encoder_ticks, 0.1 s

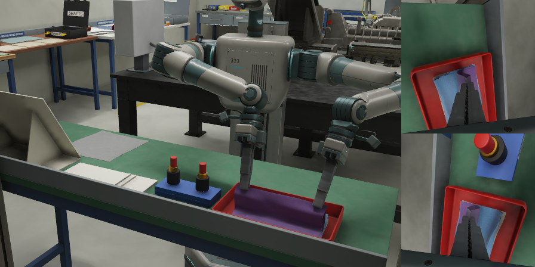R joints 100 -2 -106 77 -105 69 1, 730 136 85, 47 5 -88, -88 12 -47, 3. L joints 93 53 -95 90 -96 60 -61, 759 342 84, 44 -18 -88, 88 -12 47, 2. Torso joints 623. Base. Camera 1837 370 645, -89 -30 -34, -32 95 1
3185,2023,847,2921,849,2833,2060,3,3103,2655,971,3077,950,2728,1360,2,623,0,0,2048

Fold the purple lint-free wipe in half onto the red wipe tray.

3181,2021,828,2971,804,2833,2126,3,3082,2690,967,3136,904,2689,1397,3,623,0,0,2048
